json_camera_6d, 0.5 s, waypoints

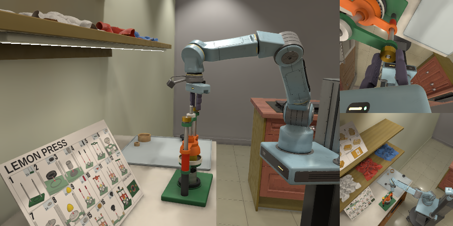R 90 -29 1028, -1 98 21, -47 -19 86, 29. Base. Camera 495, 1 -98 -22
{"arm": {"position": [0.090, -0.029, 1.028], "rotation": [-0.882, 0.088, -0.463, -0.472, -0.193, 0.860], "gripper": 0.029}, "base": [0.000, 0.000, 0.000]}

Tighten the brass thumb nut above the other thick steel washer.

{"arm": {"position": [0.098, -0.029, 1.030], "rotation": [-0.986, -0.050, 0.159, 0.166, -0.206, 0.964], "gripper": 0.024}, "base": [0.000, 0.000, 0.000]}
